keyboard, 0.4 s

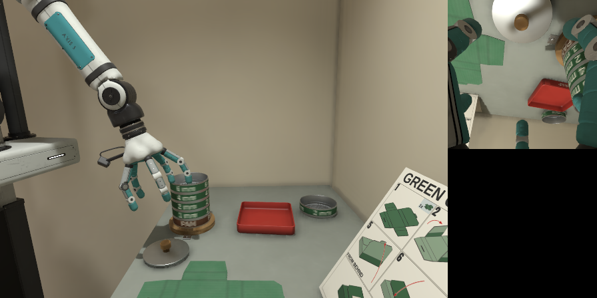R -173 241 645, 31 95 -1, 69 -22 68, 135, tips 0 -76 147, 72 -23 147, 44 61 147, -44 61 147, -72 -23 147. Base. Camera 1240, -1 21 98, 100 4 0

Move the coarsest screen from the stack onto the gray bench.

> d2 r17 w35 q4 l1
